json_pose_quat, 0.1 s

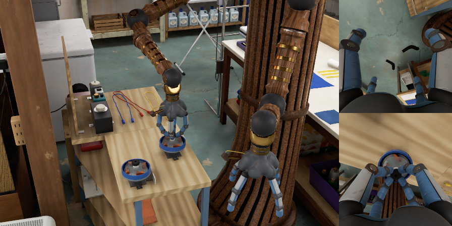R 525 -26 110, 0 0 -100, -67 -74 0, 25, tips 0 -21 178, 23 0 178, 0 23 178, -21 0 178. L 586 542 178, 0 0 -100, 0 -100 0, 195, tips 0 110 179, 110 0 179, 0 -110 179, -110 0 179. Base. Camera 1429 1243 1089, -50 -72 -49, -82 58 -1
{"right": {"position": [0.525, -0.026, 0.110], "rotation": [0.001, 0.933, -0.360, -0.002], "gripper": 0.025, "thumb": [0.000, -0.021, 0.178], "index": [0.023, 0.000, 0.178], "middle": [0.000, 0.023, 0.178], "ring": [-0.021, 0.000, 0.178]}, "left": {"position": [0.586, 0.542, 0.178], "rotation": [0.001, 1.000, 0.000, -0.001], "gripper": 0.195, "thumb": [0.000, 0.110, 0.179], "index": [0.110, 0.000, 0.179], "middle": [0.000, -0.110, 0.179], "ring": [-0.110, 0.000, 0.179]}, "base": [0.000, 0.000, 0.000]}

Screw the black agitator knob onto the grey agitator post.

{"right": {"position": [0.526, -0.026, 0.107], "gripper": 0.010, "thumb": [0.000, -0.008, 0.171], "index": [0.005, 0.000, 0.169], "middle": [0.000, 0.003, 0.167], "ring": [-0.002, 0.000, 0.167]}}
